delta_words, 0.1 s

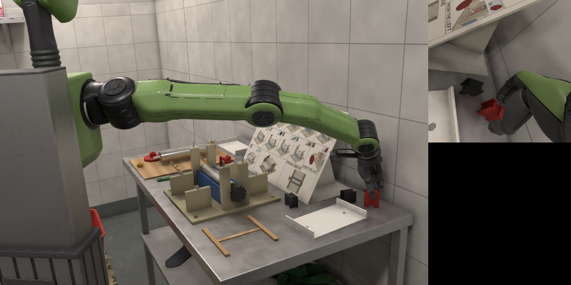R 428 482 1044, 23 97 -8, 33 0 94, 45, tips 15 17 124, 21 77 125, 4 77 125, -13 78 122. Base. Camera 533, -2 28 96, 100 6 0

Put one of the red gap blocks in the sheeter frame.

R right 1 down 9t500500500i500500500m500499500r500500500
